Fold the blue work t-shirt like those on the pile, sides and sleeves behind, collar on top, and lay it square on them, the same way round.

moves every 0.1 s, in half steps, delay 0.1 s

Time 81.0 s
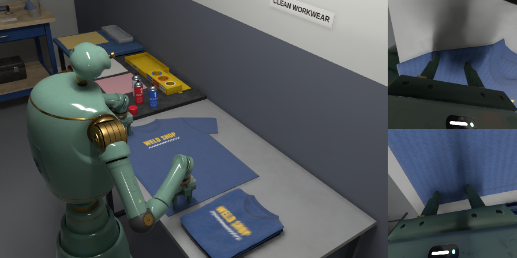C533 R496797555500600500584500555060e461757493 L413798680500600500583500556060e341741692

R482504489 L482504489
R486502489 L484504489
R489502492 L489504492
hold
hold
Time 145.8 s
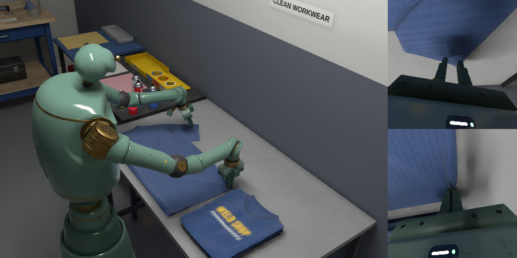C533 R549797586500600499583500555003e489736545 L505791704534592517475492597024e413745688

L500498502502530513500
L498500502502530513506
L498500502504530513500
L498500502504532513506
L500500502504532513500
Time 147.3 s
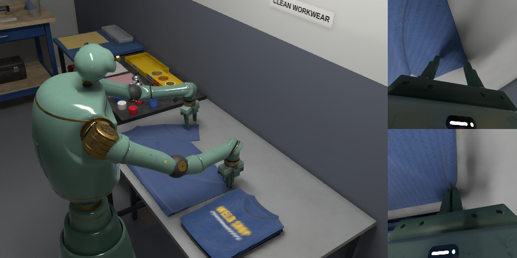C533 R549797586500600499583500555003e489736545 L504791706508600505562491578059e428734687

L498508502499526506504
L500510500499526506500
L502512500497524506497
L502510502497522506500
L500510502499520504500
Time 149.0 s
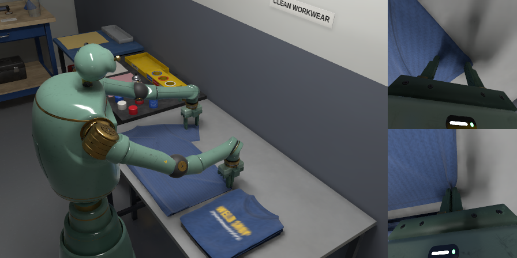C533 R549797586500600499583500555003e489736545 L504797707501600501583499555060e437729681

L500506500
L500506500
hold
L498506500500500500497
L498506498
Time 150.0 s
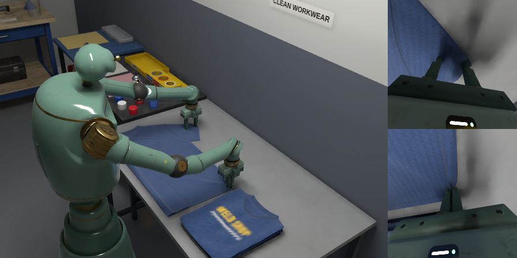C533 R548797586500600499583500555003e489736545 L504798706500600500584499555049e436730681

L494506497
L494506497500500500497
L494506497
L494506497500500500496
L494508497
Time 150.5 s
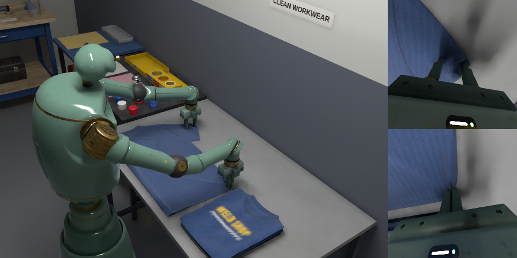C533 R549797586500600499583500555003e489736545 L503798706501600500584499555042e435731682

L494506499500500500496
L492506497
L494506497500500500497
L494506497
L494508499500500500496
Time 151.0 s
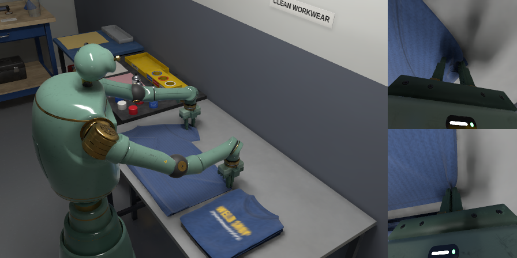C533 R548797586500600499583500555003e489736545 L502798705501600501584499555031e433732683

L492506499
L492506499500500500496
L494506497
L494506497500500500497
L494508497
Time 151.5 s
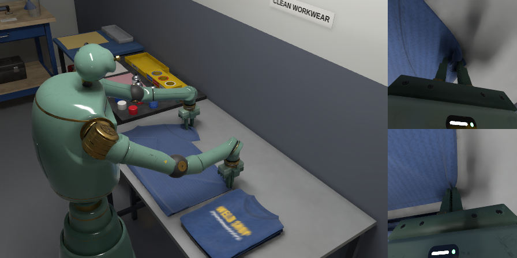C533 R548797586500600499583500555003e489736545 L501798705501600501584499555022e431734684

L494508497500500502496
L492506497
L492506497500498500496
hold
L494508499500500500497
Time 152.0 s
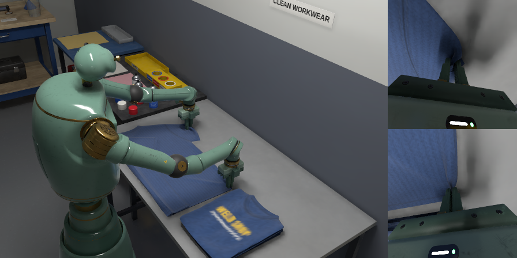C533 R549797586500600499583500555003e489736545 L500798704501600501584499555012e430735685

L494508499
L492506497500500502497
hold
L492508497
hold
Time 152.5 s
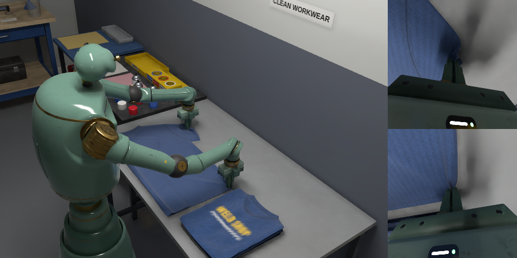C533 R548797586500600499583500555003e489736545 L500798704501600501584499555004e429735685

hold
L494506497500500500490
hold
L496508499
L498508500500500502500
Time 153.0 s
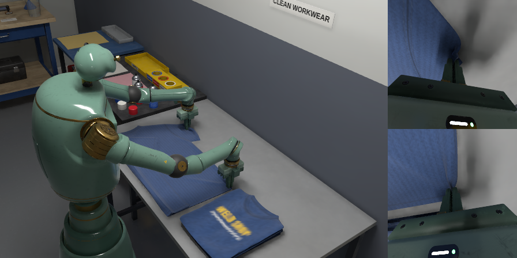C533 R548797586500600499583500555003e489736545 L499798703502600501584498555003e428736686

hold
hold
L492498497
R500500500 L487486494500500500500
L483476491
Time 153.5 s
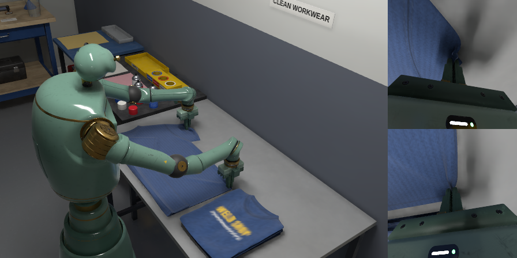C533 R549797586500600499583500555003e489736545 L498798703501600501584499555003e427736686

R498498500 L484470489
R498496498 L482466487500500498500
R498494498 L480466486
R498492500 L476464486
R498492500 L475462483500500500500
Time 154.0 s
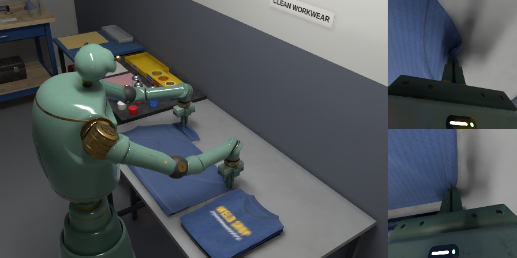C533 R548796586500600499583500555003e489737544 L495791700502600502584497555003e420738690

R498490498502500500500 L473460481
R496488497 L471458481500500498500
R495484495502500498500 L467456478
R489482492 L463454477500500498500
R486478489503500496500 L462454475
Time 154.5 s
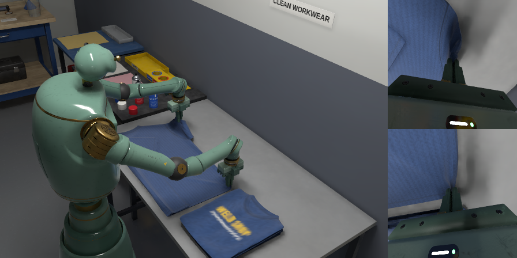C533 R548793585501600501583499555003e489738542 L487780695504600503584495555003e413737696

R484476489 L460456472500498498500
R482478487503500496500 L458460472
R478478486503500496500 L456464472502500498500
R473478481503500496500 L457466470
R469478478503500496500 L455470469500500498500
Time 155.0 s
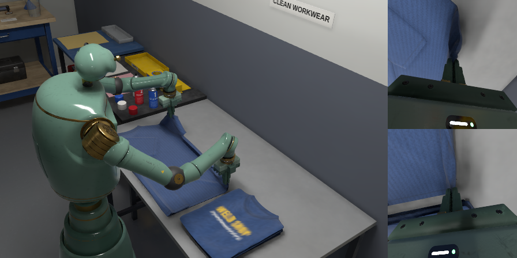C533 R544788583504600503583495555003e486744534 L478770689506600504583492555003e404732703

R469482478503500494500 L455474469500500498500
R469488478505500495500 L455484469500500498500
R471496481505500495500 L458496472e474498508
R473502481505500495500 L458508472
R475506483503500494500 L460518474
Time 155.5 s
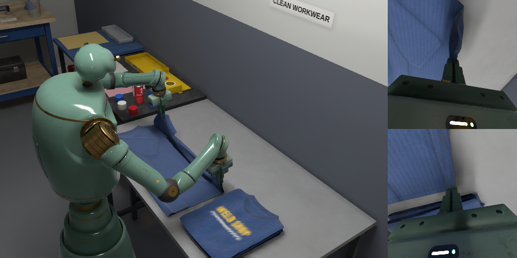C533 R536784577510599506583488555003e481750524 L465764681509599506583490555003e396728707

R476508486503500496500 L462526475
R478510486503500496500 L464530475
R482510487503500494500 L463530477
R486510489503500494500 L465532477
R485512491 L465536477500500502500
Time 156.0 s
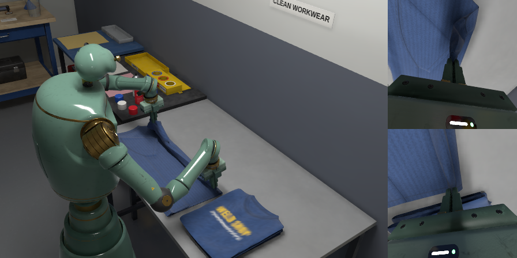C533 R530786573514599509582483555003e476755516 L455771675509599505583490555003e389731707

R487514494502500498500 L467540478
R491514494502500498500 L469540480e474524487
R493512493502500498500 L473538481
R493510495503500496500 L475536483500500502500
R492510497 L476532486
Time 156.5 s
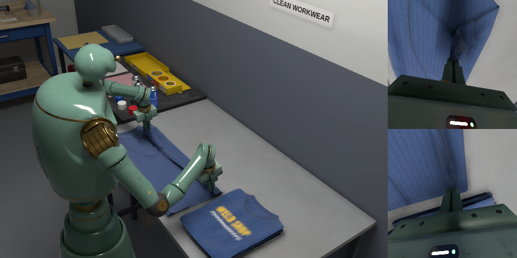C533 R527790571516598511582480554003e472757512 L447781669508600505583491555003e382736705

R494510497 L478530486
R496508497 L480528486
R496506497 L482526489498500502500
R496506497 L486524489
R498506498 L487522492
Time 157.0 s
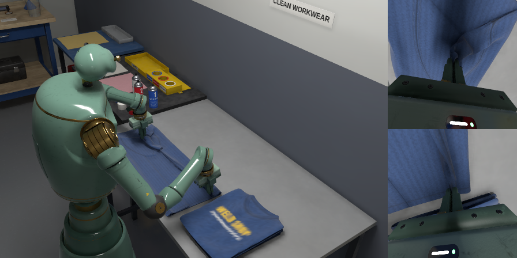C533 R526792570518598512581479554003e471758511 L442788666507600505583492555003e377739703

R498506498 L487520492
R498504500 L489516494
R498502500 L493510495
hold
hold
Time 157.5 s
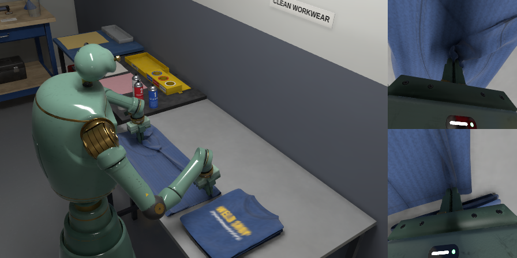C533 R526793570518598512581479554003e470758510 L439794664506600504583493555003e375740701

L500500500
R500498500500500500514 L500500500500500500514
R500498500500500500509 L500500500500500500509
hold
hold
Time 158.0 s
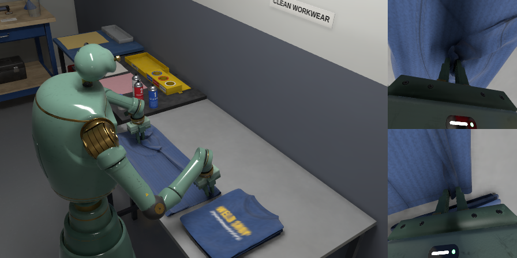C533 R526793570517598512581479554012e470758510 L439794664506600504583493555013e375740701

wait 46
R498500500500500500505 L498498500500500500506
R496500497498500502500 L496498497500502502500
R494500497497500506506 L494498497498502502506
R494498497497500506500 L492500497498500502500
R492498497495500505505 L491498496500500502507
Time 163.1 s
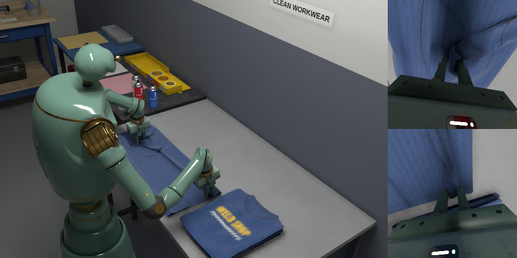C533 R525794570517598511581480555022e470758511 L439794663505600504583494555025e375740702

R491498494495500505500 L489498494499500504500
R491498492497502508504 L489498492497500504505
R489498492497502508500 L487498492
R487498492497500506500 L485496491498500502500
R485498491495500505500 L482496489497500504500
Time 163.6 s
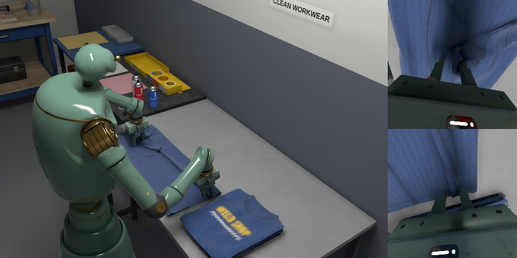C533 R523793568510599507583487554031e471757511 L436794662503600502584497555037e374739702

R482498489495500505503 L478496486497500506500
R482496489497500506500e495502495 L477496484497500506500
R480496486497500506500 L475496483497500506503
R480496486497500506500 L478496486e492502497
R482496489495500505503 L484494489497500504500
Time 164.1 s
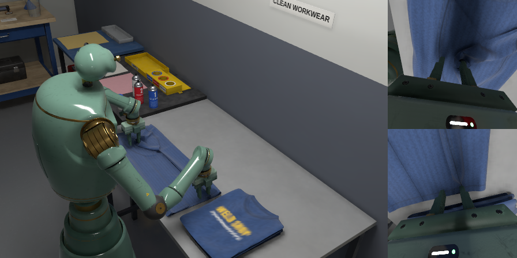C533 R519793566506600504583493555034e471757509 L431793658499600499584501555040e373738703

R483494491497504506500 L491490494497504504500
R487488492497508506500 L496486499497508504500
R489482494497510504500 L500480500497510504500
R488474498499510504500 L500474500497512504500
R488470500499512504500e526474482 L500472502498512502500
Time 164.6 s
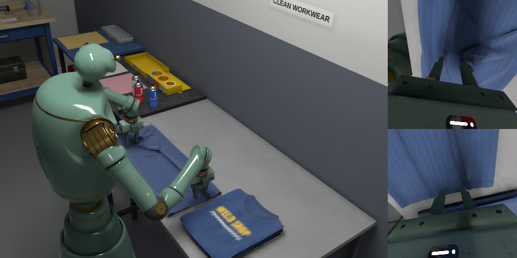C533 R515790563502600501586498551037e472755507 L429790657496600497586505551040e373737703

R488470500499512504503e531464477 L499472504498512502500
R486474501498516502500e526468480 L501476504498516502500
R481478503500520502500 L503478505500522500500
R476480508500524502500 L506482509500528500500
R471480515500526502500 L510482512498532500500
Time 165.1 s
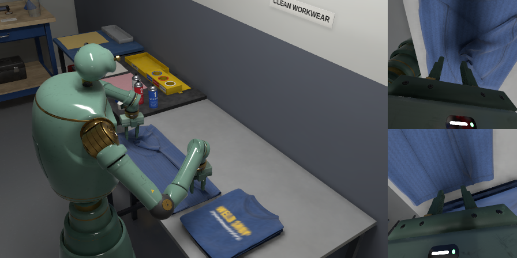C533 R511783563500600500592500539040e478748502 L429783658494600496592507538040e375734706

R465480522500528500500 L515484517498536498500
R460482529500528500500 L519484520498536498500
R457482533500528500500 L520486522500534498500
R457484535502528502500 L522486524500534498500
R455486535502528502500 L522488524499534496500e502504498
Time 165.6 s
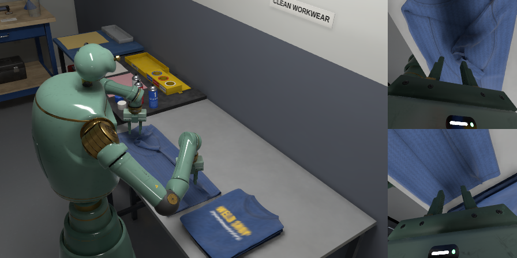C533 R502779570501600499599500515040e483744503 L433779662495600497600505508040e378731707

R452488538500528502500 L524490525499534496500
R455490537500526500500 L520494524500534498500
R457492535500528500500e511496530 L520494524500534498500
R458496531502528502500 L518496522500532498500
R462498530502526502500 L517498519500530498500
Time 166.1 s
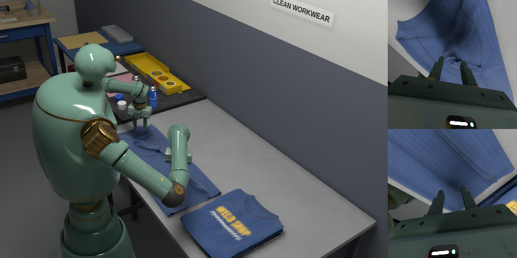C533 R490776579500600499599500489040e487741510 L439777669496600498597503476040e379732707

R464498530500526500500 L515500519500530498500
R464498530500526500500 L515500519500530498500
R462498530500526500500 L513500521500530498500
R462500528500524500500 L513500521500530498500
R465500526500524500500 L513500519500528498500
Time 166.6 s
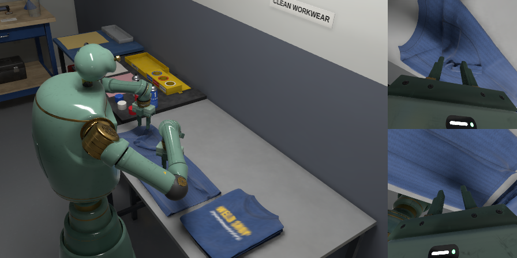C533 R481776587500600500594500466040e490739518 L443777674497600498587502450040e380733706

R466500528502524502500e500502535 L513500519500528498500e501512492
R466500528502524502500e498502534 L511500518500528498500e499514492
R464502528500524500500e499500536 L511500518500528498500
R467500526500524500500e499498536 L511500518500526498500
R469502527500524500500 L511502518500526498500
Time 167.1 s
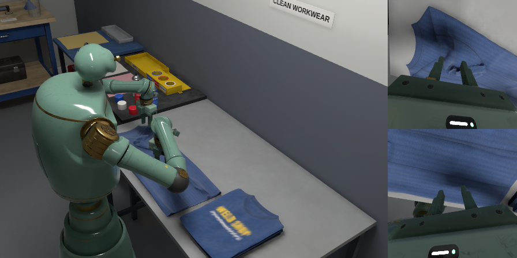C533 R472776594500600500584500446040e491739527 L446777679498600499571500430040e380735705

R469502527500524500500 L511502518502526498500
R471502525500520500500 L509500516502524498500
R481500517502512500500 L504500509500514498500
hold
L500500500500500500500
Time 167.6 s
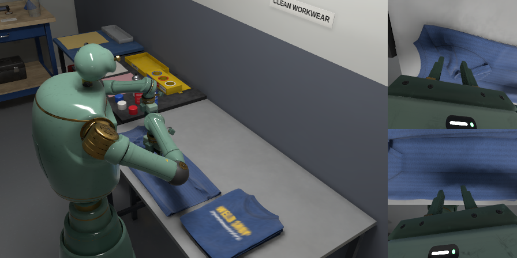C533 R465777601500600500573500431040e490738535 L449777683500600500555500417040e381737704

R500500498
hold
L501500496500500500506
L507510485500494500500
L515524474500488500505
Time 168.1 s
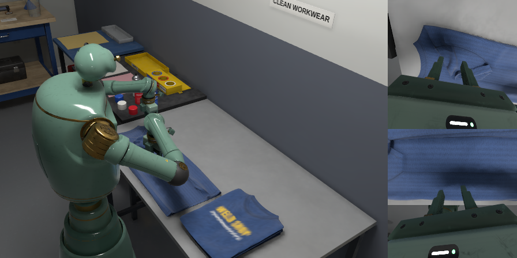C533 R465777601500600500572500431040e490738535 L449778683500600500555500416042e381737704

L518530469500484500500
L516528470500484498506
L513526472500484498500
L511526474500484498506
L508526477500484500500e510526479
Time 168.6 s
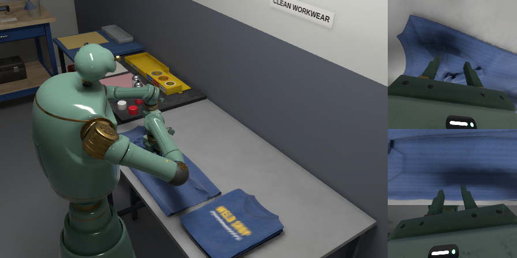C533 R465777601500600500573500431040e490738535 L453785676500600500565500424057e385743700

L506524479500484500500
L503522482500486500500
L498520487500490498500
L494520487500494498500
L492518486500494500504
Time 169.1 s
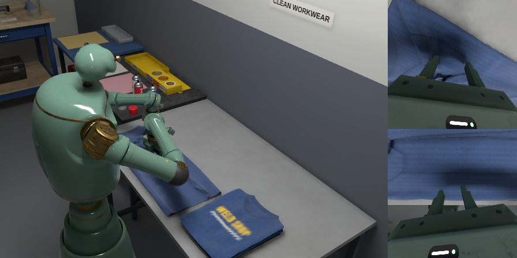C533 R465777601500600500573500431040e490738535 L454791671500600500575500433063e386748695

L492512486
L490506486500496500497
L487502481
L484500479
L480500476
